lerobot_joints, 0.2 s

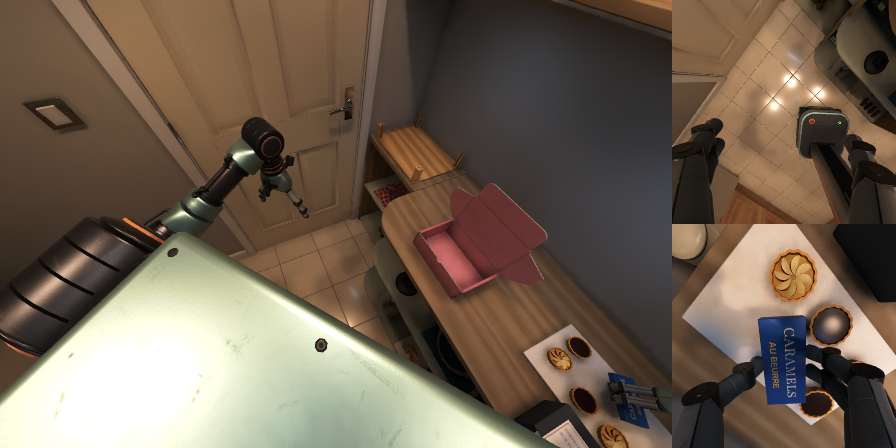R joints 4 55 65 56 -79 -120, 392 -632 76, 0 -1 -100, -17 98 -1, 41, tips 0 -29 145, 12 29 146, -12 29 147. L joints 5 43 119 49 -115 111, 404 369 218, 0 0 -100, 0 -100 0, 126, tips 0 75 145, 12 -74 147, -12 -74 147. Torso joints 837. Base. Camera 112 31 765, 47 26 -85, 48 -88 0
{"right_j1.pos": 3.5, "right_j2.pos": 55.0, "right_j3.pos": 65.4, "right_j4.pos": 55.9, "right_j5.pos": -79.4, "right_j6.pos": -120.2, "right_grip.pos": 32, "right_thumb_x.pos": 0.0, "right_thumb_y.pos": -28.7, "right_thumb_z.pos": 145.4, "right_index_x.pos": 11.5, "right_index_y.pos": 29.0, "right_index_z.pos": 146.5, "right_middle_x.pos": -11.5, "right_middle_y.pos": 29.0, "right_middle_z.pos": 146.5, "left_j1.pos": 5.0, "left_j2.pos": 42.9, "left_j3.pos": 118.7, "left_j4.pos": 48.7, "left_j5.pos": -115.1, "left_j6.pos": 111.2, "left_grip.pos": 100, "left_thumb_x.pos": 0.0, "left_thumb_y.pos": 75.1, "left_thumb_z.pos": 145.4, "left_index_x.pos": 11.5, "left_index_y.pos": -74.1, "left_index_z.pos": 146.5, "left_middle_x.pos": -11.5, "left_middle_y.pos": -74.1, "left_middle_z.pos": 146.5, "t1.pos": 837.3, "forward.pos": 0.0, "left.pos": 0.0, "turn_left.pos": 0.0}

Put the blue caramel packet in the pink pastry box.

{"right_j1.pos": 1.5, "right_j2.pos": 52.5, "right_j3.pos": 75.6, "right_j4.pos": 53.1, "right_j5.pos": -82.7, "right_j6.pos": -106.0, "right_grip.pos": 20, "right_thumb_x.pos": 0.0, "right_thumb_y.pos": -20.8, "right_thumb_z.pos": 143.5, "right_index_x.pos": 11.5, "right_index_y.pos": 23.0, "right_index_z.pos": 145.4, "right_middle_x.pos": -11.5, "right_middle_y.pos": 22.5, "right_middle_z.pos": 145.5, "left_j1.pos": 5.1, "left_j2.pos": 42.7, "left_j3.pos": 118.6, "left_j4.pos": 48.6, "left_j5.pos": -115.1, "left_j6.pos": 111.1, "left_grip.pos": 100, "left_thumb_x.pos": 0.0, "left_thumb_y.pos": 75.2, "left_thumb_z.pos": 145.4, "left_index_x.pos": 11.5, "left_index_y.pos": -74.1, "left_index_z.pos": 146.5, "left_middle_x.pos": -11.5, "left_middle_y.pos": -74.1, "left_middle_z.pos": 146.5, "t1.pos": 837.3, "forward.pos": 0.0, "left.pos": 0.0, "turn_left.pos": 0.0}
